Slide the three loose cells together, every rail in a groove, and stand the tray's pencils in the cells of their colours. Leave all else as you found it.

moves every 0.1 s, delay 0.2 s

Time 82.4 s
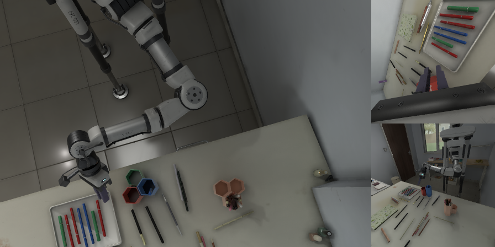C579 R427797241515572432415545528016e499765319

R483523496491467529500e485497489
R489518497493476522500e490501494
R494512499495485515500e495500497
R498505499497492507500e498498498
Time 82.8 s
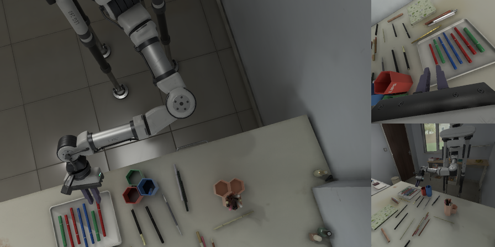C579 R419807239518570431402507481016e492763313

R499502500
hold
hold
R501504498
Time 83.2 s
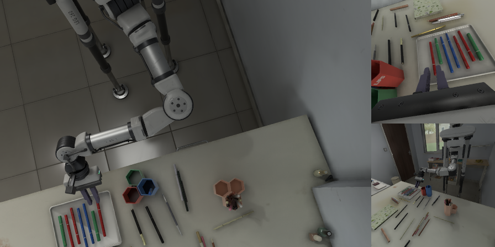C579 R419808239519569431404500474016e492763313

R502509495
R502516493e500497499
R502520494e498491496
R501516496e499493497
R500511498
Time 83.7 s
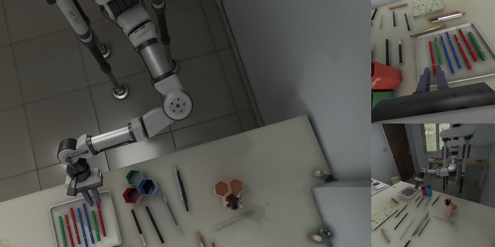C579 R419813237519569431404500474016e491761312

hold
hold
R500501501500500500484
hold
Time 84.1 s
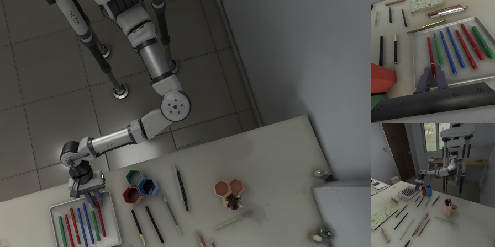C579 R419817236519569431404500474016e490761312

hold
hold
hold
hold
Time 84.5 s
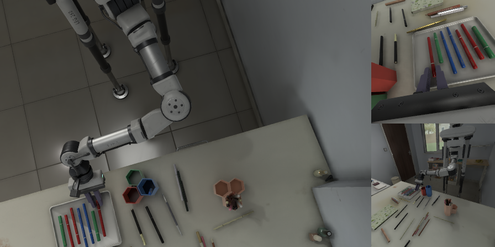C579 R419817236519569430404500474009e491762312

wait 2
R500495500501501500500
R501488500501503498500
R502473499503509492500
R504461500505517486500
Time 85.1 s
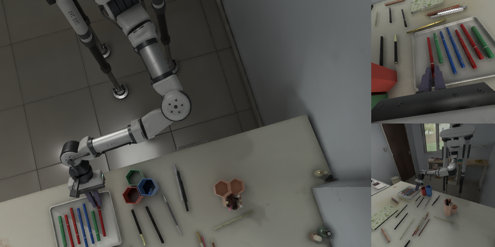C579 R419815236518570431403501475009e491760312

R507451500507525478500
R511448501508532472500
R515451501509537468500
R518456502510539467500
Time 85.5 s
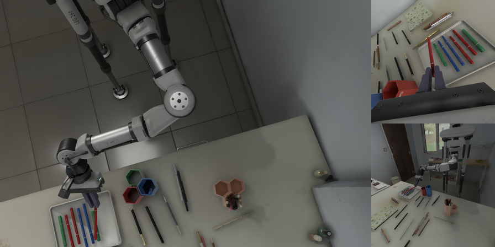C579 R422796237516571431405531510009e496740311

R521463503509540467500
R524468503508540467500
R526473503508540467500
R526476503507541467500e517472525
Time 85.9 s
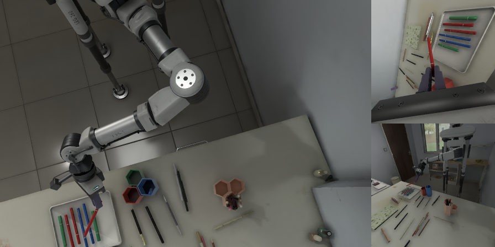C579 R431780238511573432450563560009e503716319

R526480503507541467500e523492524
R527482502506541467500e521495523
R525485502505542467500e519495522
R523487503504542467500e519502520
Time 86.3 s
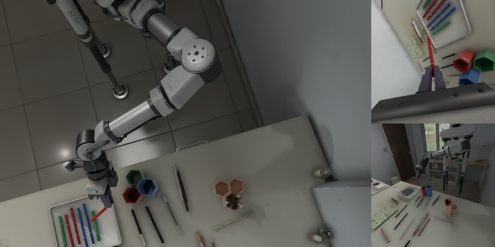C579 R442771239506575434523563574009e511708329

R521491503504542468500e517504518
R518494502504542469500e514506515
R514496501503540471500e509499513
R511499501502535474500e506500509
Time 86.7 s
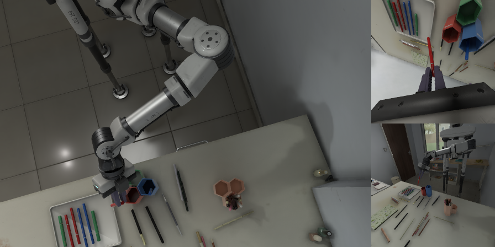C579 R451766240501577436584534543009e517709337

R507500501501526480500e506508504
R503500501501517487500e505508502
R501501500500509494500
hold
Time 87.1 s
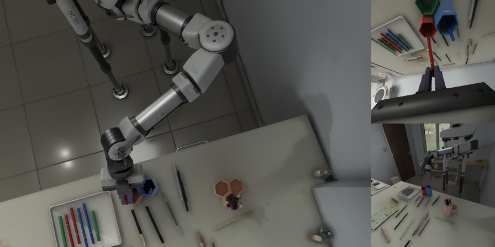C579 R454766241499578438600506506009e520711339

R500500500
hold
R500500500
R500504500
R499510501
R499521501
